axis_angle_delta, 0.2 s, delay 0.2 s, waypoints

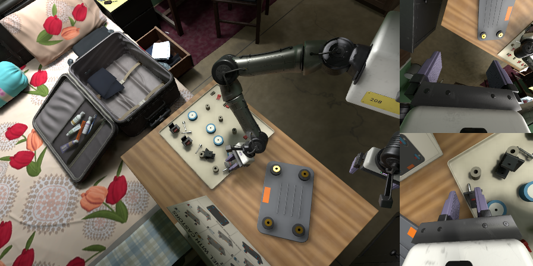R 402 -465 79, 57 -47 -67, -64 -77 0, 33. L 368 -18 465, 0 0 -100, 0 -100 0, 94. Base. Camera 753 -222 1299, -31 -33 -89, -48 87 -15

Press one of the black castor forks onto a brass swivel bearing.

right position: -0.9 -1.6 -0.7; rotation: -0.45 -0.65 0.62 2.7
left position: 0.0 0.0 0.0; rotation: 0.93 -0.36 -0.02 0.1
base: 0.0 0.0 0.0
